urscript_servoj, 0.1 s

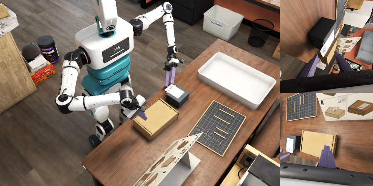R joints 90 44 -85 98 -82 72 54, 511 -112 190, 13 38 -92, 2 -93 -38, 0. L joints 82 98 -129 122 18 22 -26, 372 254 98, 59 -71 -37, 57 5 82, 63. Torso joints 394. Base. Camera 1129 -709 1408, -48 44 -76, 68 74 0
servoj([1.5731, 0.7623, -1.4854, 1.7157, -1.4399, 1.2642, 0.9423]) # right
rq_move(255) # right
servoj([1.4304, 1.7125, -2.2516, 2.1304, 0.3105, 0.3895, -0.4620]) # left
rq_move(129) # left
set_torso([0.394])
set_base([0.000, 0.000, 0.0000])

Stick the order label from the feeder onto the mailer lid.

servoj([1.5716, 0.7623, -1.4858, 1.7152, -1.4405, 1.2626, 0.9414]) # right
rq_move(254) # right
servoj([1.4155, 1.6974, -2.2353, 2.1219, 0.3374, 0.3858, -0.4799]) # left
set_torso([0.395])
set_base([0.000, 0.000, -0.0002])
